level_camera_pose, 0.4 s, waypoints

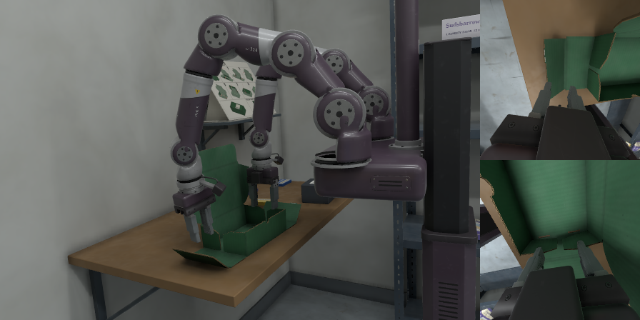R 54 352 1248, -1 100 1, -83 -1 56, 67. L -124 333 954, 9 99 15, 71 -17 69, 35. Base. Camera 433, -1 16 99, 100 8 0
R513588562499600501417499556067 L469583488509599515571483569035 B500500500

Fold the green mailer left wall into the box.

R514590562500600500417500556068 L459597476509598515555483582035
